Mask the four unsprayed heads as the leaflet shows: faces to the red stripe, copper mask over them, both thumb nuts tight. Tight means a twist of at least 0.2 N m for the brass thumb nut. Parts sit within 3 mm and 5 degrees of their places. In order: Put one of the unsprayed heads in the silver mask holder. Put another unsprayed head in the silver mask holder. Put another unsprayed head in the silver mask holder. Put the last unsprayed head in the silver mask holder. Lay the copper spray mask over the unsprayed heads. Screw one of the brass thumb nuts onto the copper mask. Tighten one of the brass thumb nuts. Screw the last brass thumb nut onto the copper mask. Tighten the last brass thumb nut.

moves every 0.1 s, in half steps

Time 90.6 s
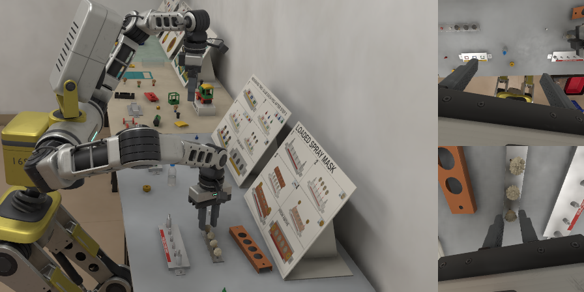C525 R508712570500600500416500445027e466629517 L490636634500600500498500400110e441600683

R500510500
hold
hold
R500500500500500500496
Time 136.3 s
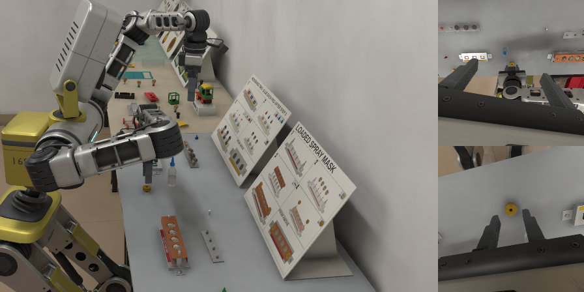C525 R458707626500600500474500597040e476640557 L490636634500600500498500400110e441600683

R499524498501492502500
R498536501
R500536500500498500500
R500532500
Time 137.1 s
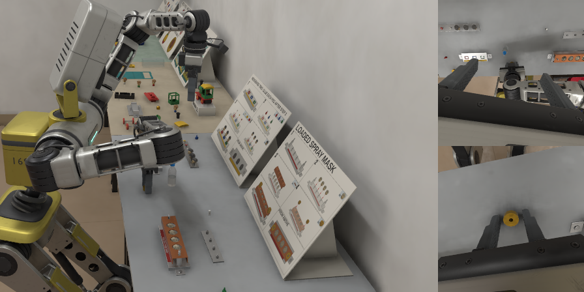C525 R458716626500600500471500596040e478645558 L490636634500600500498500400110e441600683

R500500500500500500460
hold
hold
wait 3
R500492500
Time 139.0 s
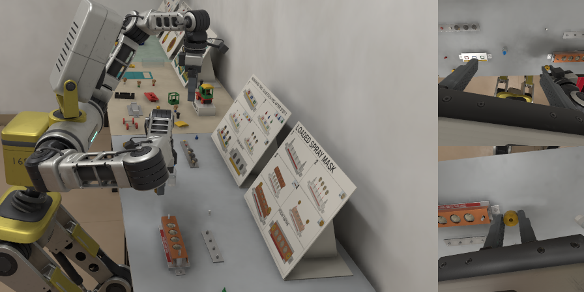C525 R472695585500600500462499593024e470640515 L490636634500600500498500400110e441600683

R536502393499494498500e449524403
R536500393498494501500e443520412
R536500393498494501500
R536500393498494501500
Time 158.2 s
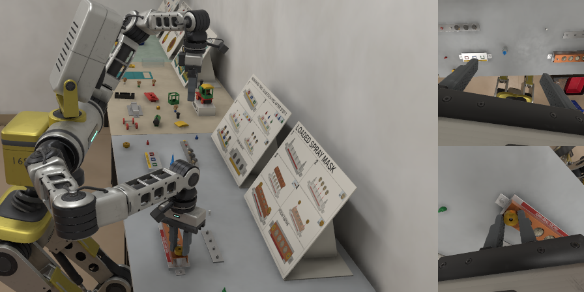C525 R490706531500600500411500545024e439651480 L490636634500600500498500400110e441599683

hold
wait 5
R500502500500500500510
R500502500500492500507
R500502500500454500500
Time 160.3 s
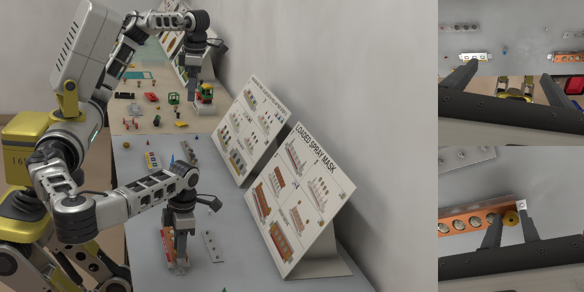C525 R490706531500600500535500406031e439653480 L490636634500600500498500400110e441600683

R500500500500392500500
R500500500500392500500
R500500500500392500500
R500500500500394500500
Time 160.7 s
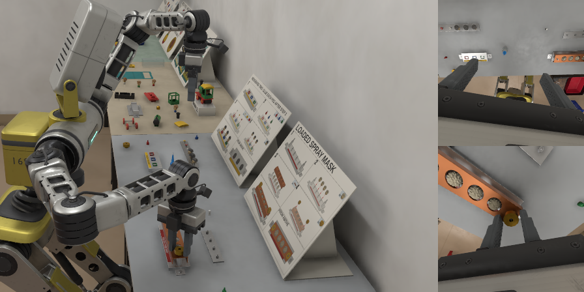C525 R490706531500600500593500463031e439654480 L490636634500600500498500400110e441600683

R500500500500394500500e500500500
R500500500500392500500
R500500500500392500500
R499502498498392501500e500498500
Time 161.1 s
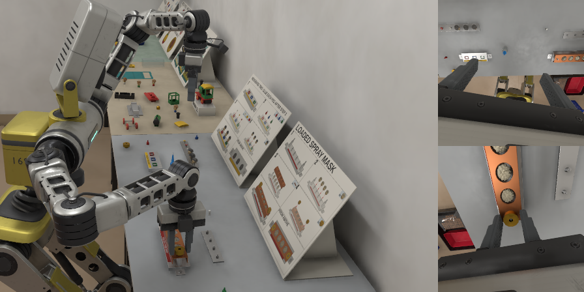C525 R490706531500600500591500542031e439654480 L490636634500600500498500400110e441599683

R500500500498392501500
R501498502500392500500
R500500500500394500500
R499500498500394500500
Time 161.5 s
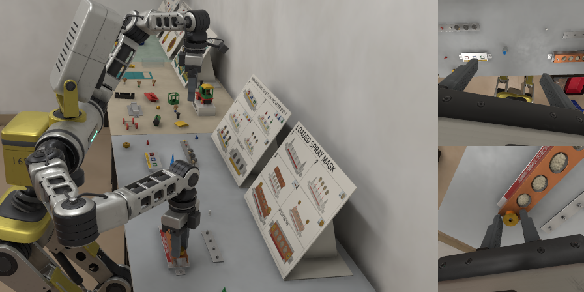C525 R490706531500600500531500595031e440655480 L490636634500600500498500400110e441599683

R500500500500392500500e501496502
R500500500500392500500
R500500500500400500500
R500502500500438500500
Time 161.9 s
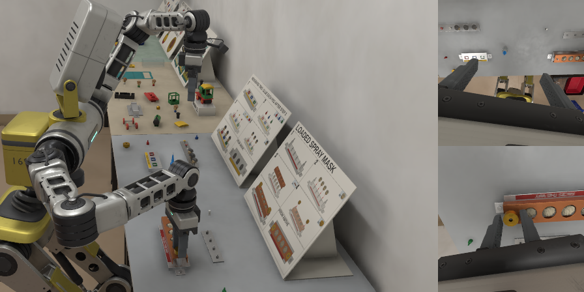C525 R490706531500600500453500588031e439655480 L490636634500600500498500400110e441600683

R502502499500486500469
R500500500500542500500
R500500500500588500500
R500500500500606500500e501492502
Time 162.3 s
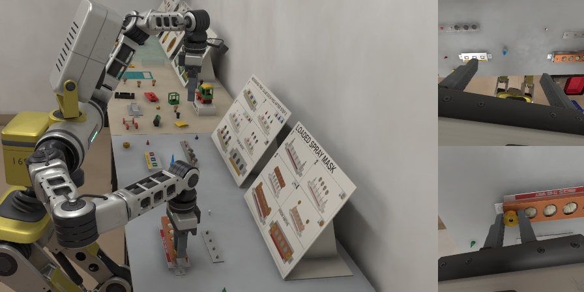C525 R490706531500600500476500597024e439655480 L490636634500600500498500400110e441600683

R500500500500608500500
R500500500500608500500
R500500500500606500500
R500500500500606500500
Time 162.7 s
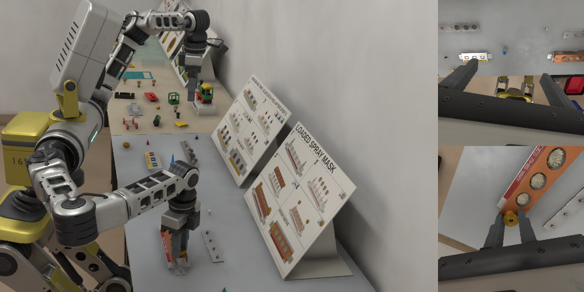C525 R490706531500600500555500584024e439654480 L490636634500600500498500400110e441600683

R500500500500608500500
R500500500500608500500e501492502
R500500500500608500500
R500500500500608500500
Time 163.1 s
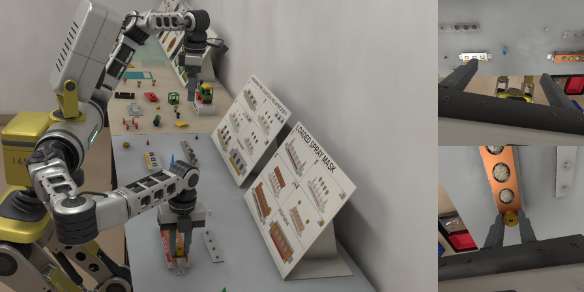C525 R490706531500600500599500517024e440654480 L490636634500600500498500400110e441600683

R500500500500608500500
R500500500500608500500
R500498500500608500500e497490499
R500498500500608500500
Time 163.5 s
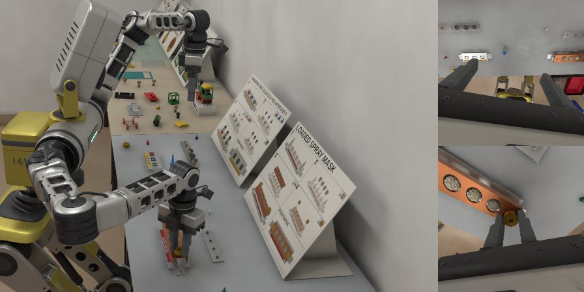C525 R490706531500600500579500439024e440653480 L490636634500600500498500400110e441600683

R500498500500608500500
R500498500500608500500
R500498500500608500500
R500498500499606498500
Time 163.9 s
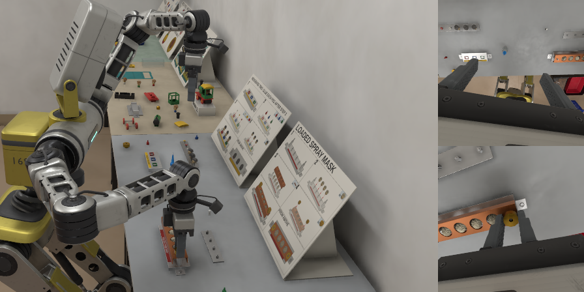C525 R490706531500600500509500400024e440653480 L490636634500600500498500400110e441600683

R500498500499606498500e497492499
R500498500500608500500
R500498500500608500500
R500498500500608500500
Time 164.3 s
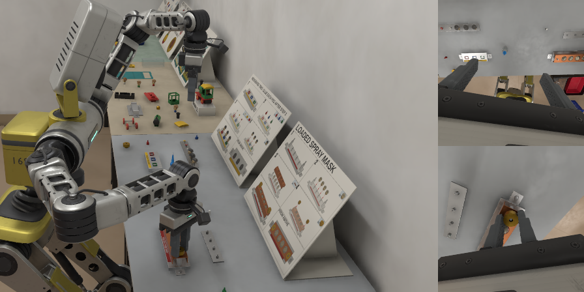C525 R490706531500600500433500425024e439652480 L490636634500600500498500400110e441599683

R500498500500608500500
R500498500500608500500e497492499
R500498500500608500500
R500498500500608500500
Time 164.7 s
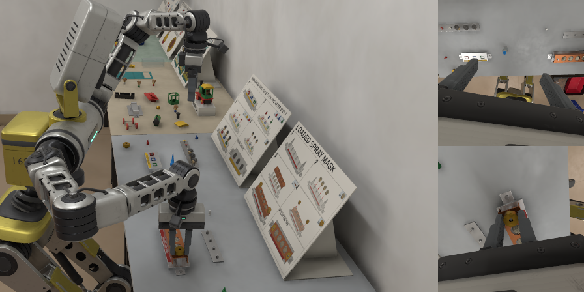C525 R490706531500600500400500498024e439651480 L490636634500600500498500400110e441600683

R500498500500600500500
R500498500500562500500
hold
hold
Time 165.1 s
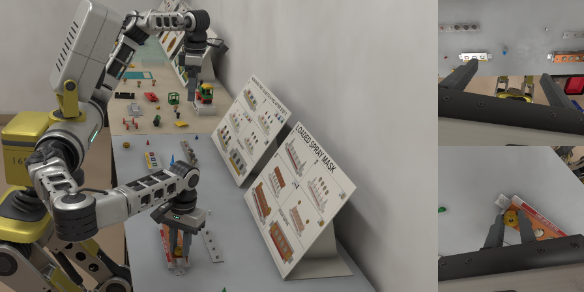C525 R490706531500600500411500545024e439652480 L490636634500600500498500400110e441600683

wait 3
R500496500
hold
hold
R500496500499500498510
R500496500499500498507
hold
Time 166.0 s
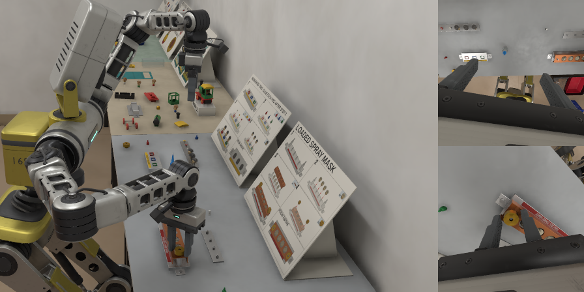C525 R490706531501600500411501545032e439652480 L490636634500600500498500400110e441599683

hold
R500502500501478502500
R500502500501438502500e501494502
R500500500500410500500
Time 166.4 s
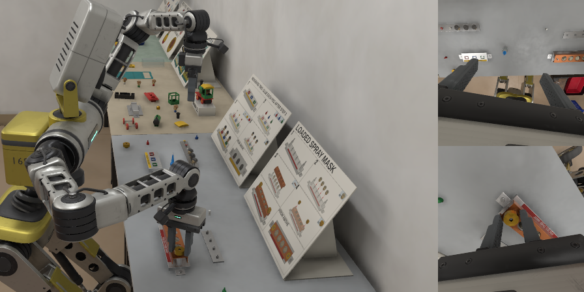C525 R490706531500600500403500524031e439651480 L490636634500600500498500400110e441600683

R500500500499402498500
R498502501500400500500
R500500500500400500500
R500498500500400500500
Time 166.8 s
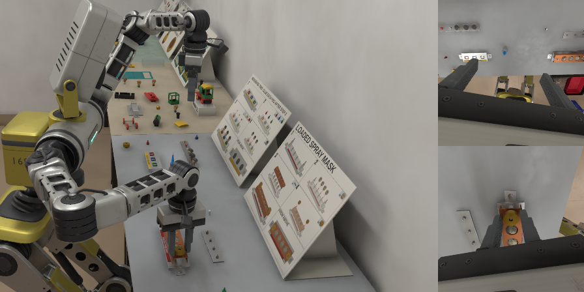C525 R490706531500600500413500451031e439652480 L490636634500600500498500400110e441600683

R500500500498400501500e499500498
R500500500500402500500
R500500500500402500500
R500500500500400500500
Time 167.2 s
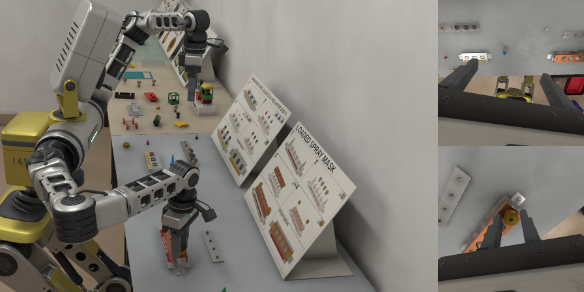C525 R490706531500600500471500404031e439653480 L490636634500600500498500400110e441600683

R500500500500400500500e501494502
R500500500500400500500
R500500500500400500500
R500502500500402500500
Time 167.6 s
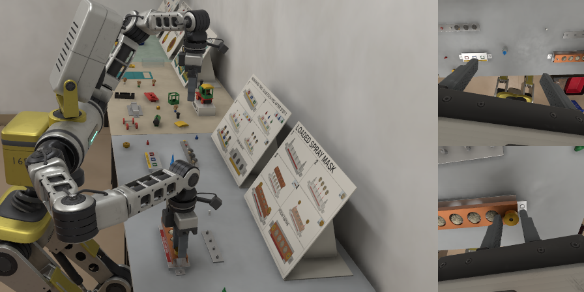C525 R490706531500600500545500411031e439653480 L490636634500600500498500400110e441600683

R500500500500402500500
R500500500500400500500
R500500500500400500500e500500500
R500500500500400500500
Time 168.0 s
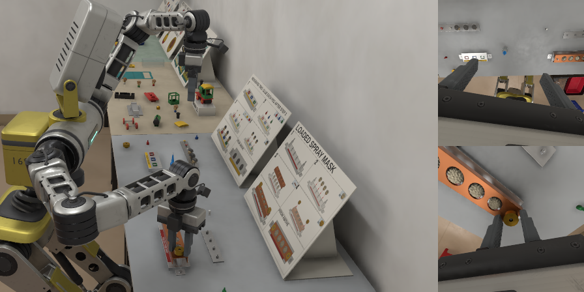C525 R490706531500600500594500466031e440653480 L490636634500600500498500400110e441600683

R500500500500400500500
R500500500500402500500
R500500500500402500500e501496502
R500500500500422500500
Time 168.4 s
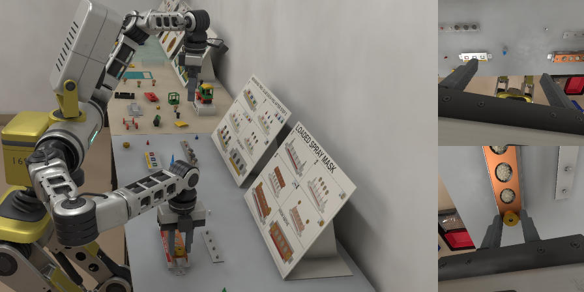C525 R490706531500600500591500540031e439654480 L490636634500600500498500400110e441600683

R500500500500462500500
R500500500500516500469
R500500500500570500500
R500500500500600500500
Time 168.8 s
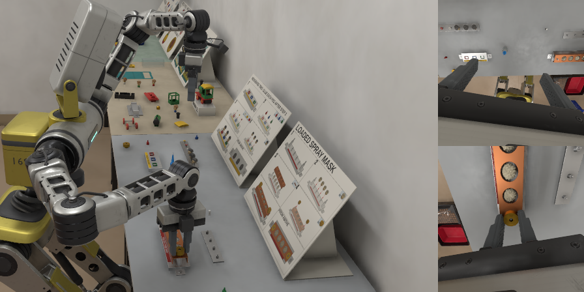C525 R490706531500600500594500533025e439654480 L490636634500600500498500400110e441600683

R500500500500608500500
R500500500500608500500e501492502
R500500500500608500500
R500500500500608500500
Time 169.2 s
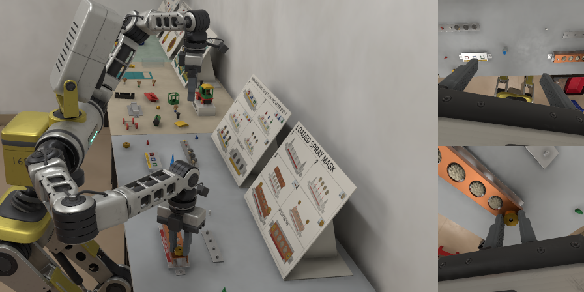C525 R490706531500600500588500453025e439653480 L490636634500600500498500400110e441600683

R500500500500610500500
R500500500500610500500
R500500500500608500500e501494502
R500500500500608500500
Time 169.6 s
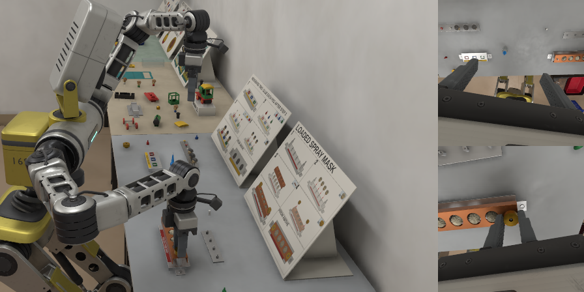C525 R490706531500600500525500403025e440653480 L490636634500600500498500400110e441600683

R500500500500608500500
R500500500500608500500
R500500500500610500500e501494502
R500500500500586500500
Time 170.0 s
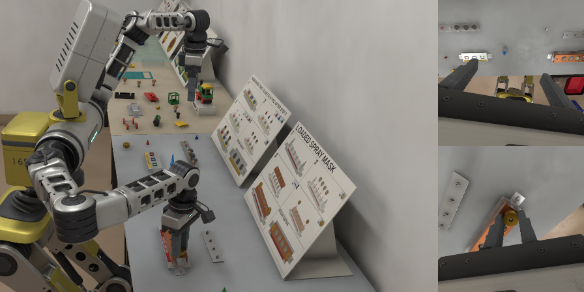C525 R490706531500600500446500416026e439652480 L490636634500600500498500400110e441600683

R500500500499542498500
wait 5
R500502500
hold
hold
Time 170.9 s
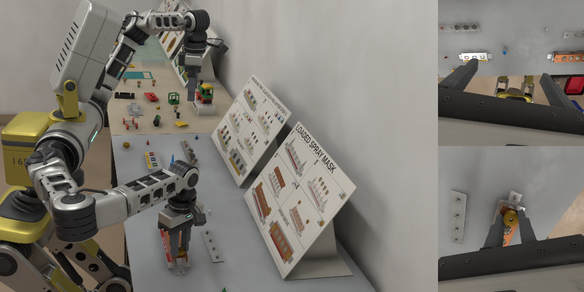C525 R490706531500600500432500427024e439652480 L490636634500600500498500400110e441600683

R500502500501538502500
R500502500501568502500
R500502500500550500500
R500502500500520500500
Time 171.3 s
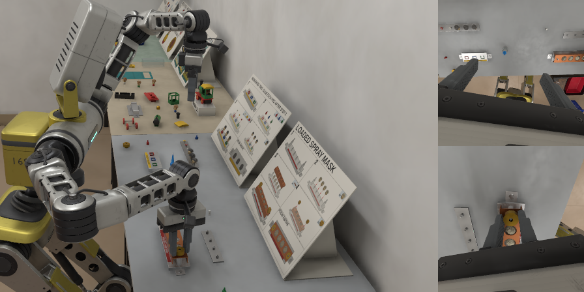C525 R490706531500600500412500453025e439652480 L490636634500600500498500400110e441600683

hold
hold
R500502500500500500511
hold
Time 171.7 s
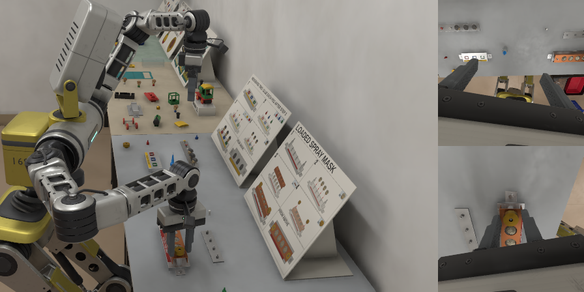C525 R490706531500600500411500454036e439652480 L490636634500600500498500400110e441600683

hold
hold
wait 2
R500492500
R500480500
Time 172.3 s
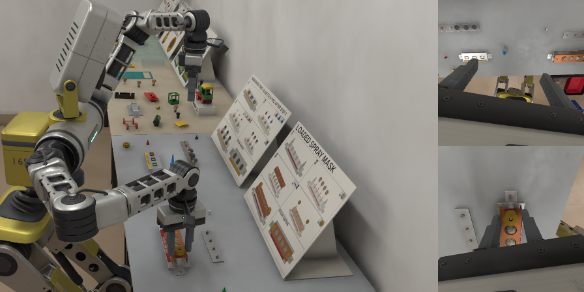C525 R490705531500600500411500454036e439652480 L490636634500600500498500400110e441600683

R500458500
R500440500
R501436502
R500446500e500476504
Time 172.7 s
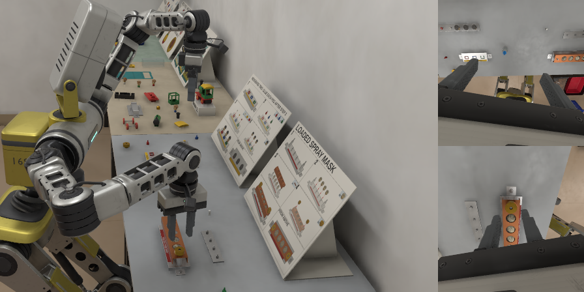C525 R490693531500600500411500454036e440649481 L490636634500600500498500400110e441600683

R500468500
R500488500
hold
hold
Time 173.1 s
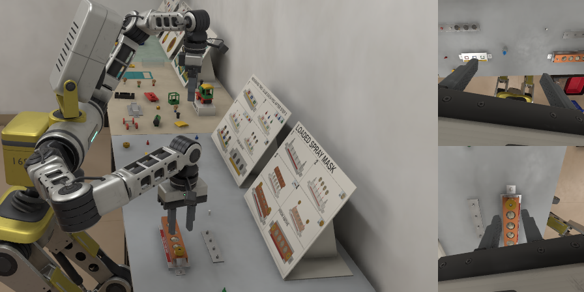C525 R490690531500600500411500454036e440647481 L490636634500600500498500400110e441600683

B495500497
B483500489
B468501480
B456501472
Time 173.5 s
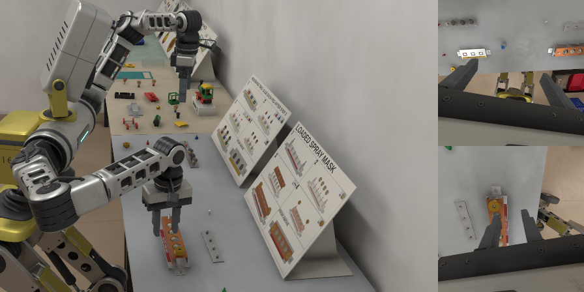C525 R478690527500600500409500458036e429647480 L482636630500600500494500400110e436600682

R497498499 L497498499 B450501467
B450501467
B458501472
B471501481
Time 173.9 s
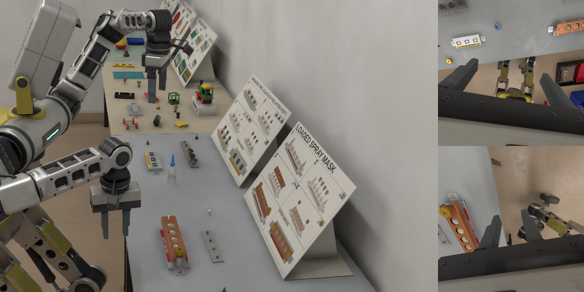C525 R450690521500600500406500466036e395647478 L463636623500600500485500401110e423600679

L504502503 B488501492
hold
L504502500
hold
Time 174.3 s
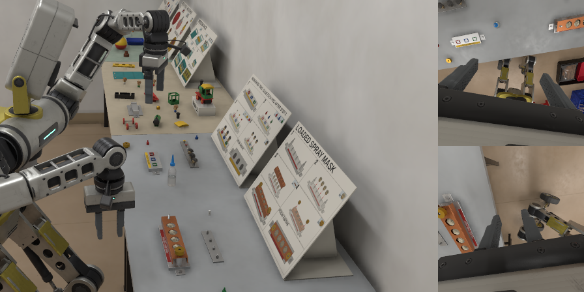C525 R448690521500600500406500467036e391647479 L463636623500600500484500401110e421600679

hold
hold
hold
L503504505500494500460
L506510517500486500460
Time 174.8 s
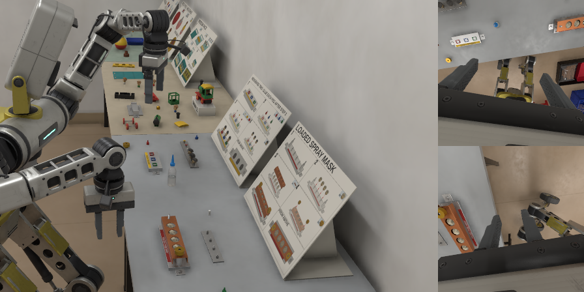C525 R448690521500600500406500467036e391647479 L463636623500600500486500401109e421600679

L517524543500464500460e505518538
L528538569500442500463e514534558
L536550589500426500500e513544570
L540556598500416500500e507548572
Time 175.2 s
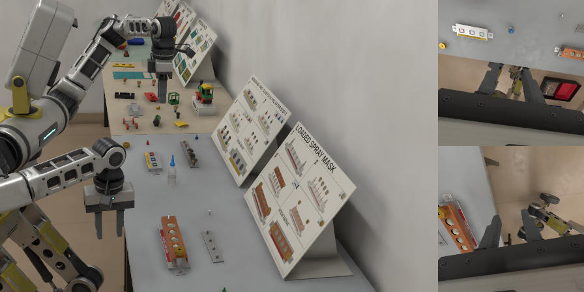C525 R448690521500600500406500467036e391647479 L468644637500600500526500403041e422606691

L542558602500410500500e506554569
L541560605500410500500e502554562
L541560605500410500500e500556558
L540560603500410500500e498552550
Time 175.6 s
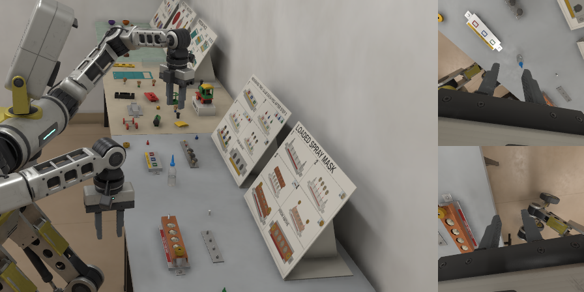C525 R448690521500600500406500467036e391647479 L477657660500600499582500442041e423619705

L532560598501410502500e493554548
L514560594503410501500e487560549
L478558581502410499500e467568559
L443558565502410499500e450578565
